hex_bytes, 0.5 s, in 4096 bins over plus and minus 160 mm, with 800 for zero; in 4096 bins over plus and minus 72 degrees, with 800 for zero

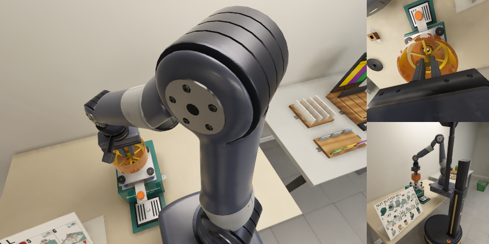R -184 543 284, 0 100 1, -95 0 -30, 15. Base. Head -17 53. Camera 850, 0 79 61, 100 0 0

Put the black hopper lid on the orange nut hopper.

800804808800800800C46800800800800800
